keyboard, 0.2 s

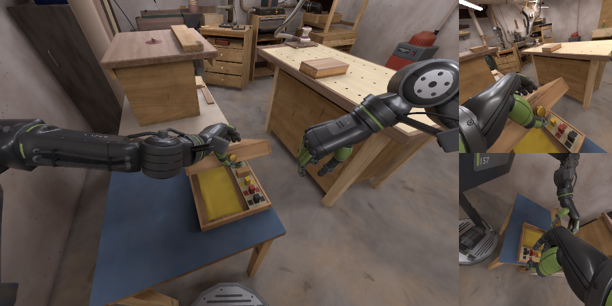R 190 306 243, 0 100 0, -100 0 -2, 15, tips 15 26 124, 15 68 125, 7 44 74, -10 40 66, -21 39 59. L 13 333 340, 53 82 21, -13 33 -94, 66, tips 15 -6 124, 21 -86 125, 4 -87 125, -13 -88 122, -27 -88 109. Base. Camera 579, 0 71 70, 100 0 0

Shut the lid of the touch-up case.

L> d10 f31 s24 i6 e3 j3 x2
